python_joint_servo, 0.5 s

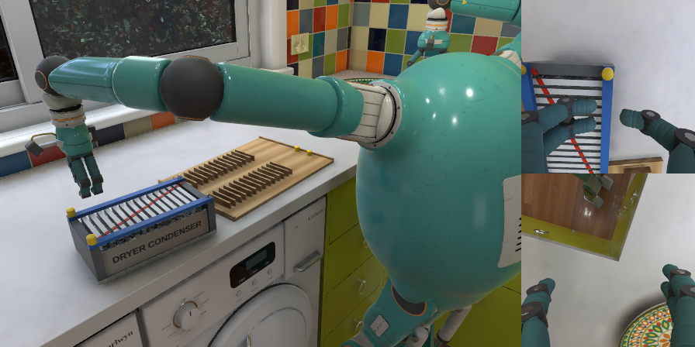R joints 72 104 -36 125 -63 99 -166, 311 -348 201, 1 1 -100, 84 54 1, 126, tips 0 -75 146, 12 74 147, -12 74 147. L joints 93 114 -94 72 -71 87 -18, 301 697 132, 0 1 -100, 99 11 0, 24, tips 0 21 130, 12 -20 131, -12 -20 131. Torso joints 477. Base. Camera -514 767 525, 77 -46 -45, -52 -85 -3
right.servo_j([1.248, 1.820, -0.632, 2.183, -1.102, 1.733, -2.902])
right.gripper.move(0.126)
right.move_thumb(0.000, -0.075, 0.146)
right.move_index(0.012, 0.074, 0.147)
right.move_middle(-0.012, 0.074, 0.147)
left.servo_j([1.622, 1.989, -1.649, 1.252, -1.234, 1.513, -0.310])
left.gripper.move(0.024)
left.move_thumb(0.000, 0.021, 0.130)
left.move_index(0.012, -0.020, 0.131)
left.move_middle(-0.012, -0.020, 0.131)
torso.move(0.477)
base.move(0.000, 0.000, 0.000)

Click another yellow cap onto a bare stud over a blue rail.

left.servo_j([1.621, 2.050, -1.522, 1.723, -1.263, 1.504, 0.041])
left.gripper.move(0.025)
left.move_middle(-0.012, -0.021, 0.131)
